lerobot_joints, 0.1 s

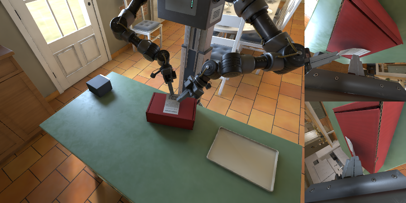R joints 64 -2 -116 95 5 -47 8, 443 209 924, 47 71 -53, -50 -28 -82, 0. L joints 17 59 -37 124 -44 -32 74, 461 273 932, 53 -41 -75, 61 80 -1, 0. Torso joints 841. Camera 945 596 1509, -47 -52 -71, -70 72 -6
{"right_j1.pos": 64.2, "right_j2.pos": -1.7, "right_j3.pos": -115.7, "right_j4.pos": 94.8, "right_j5.pos": 4.7, "right_j6.pos": -47.1, "right_j7.pos": 7.6, "right_grip.pos": 0, "left_j1.pos": 17.5, "left_j2.pos": 58.8, "left_j3.pos": -37.1, "left_j4.pos": 123.7, "left_j5.pos": -44.3, "left_j6.pos": -32.0, "left_j7.pos": 74.3, "left_grip.pos": 0, "t1.pos": 840.9}

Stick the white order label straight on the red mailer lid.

{"right_j1.pos": 62.7, "right_j2.pos": -2.1, "right_j3.pos": -118.8, "right_j4.pos": 93.1, "right_j5.pos": 9.0, "right_j6.pos": -46.2, "right_j7.pos": 5.7, "right_grip.pos": 0, "left_j1.pos": 18.0, "left_j2.pos": 53.2, "left_j3.pos": -38.9, "left_j4.pos": 119.7, "left_j5.pos": -43.2, "left_j6.pos": -34.9, "left_j7.pos": 70.3, "left_grip.pos": 0, "t1.pos": 840.3}
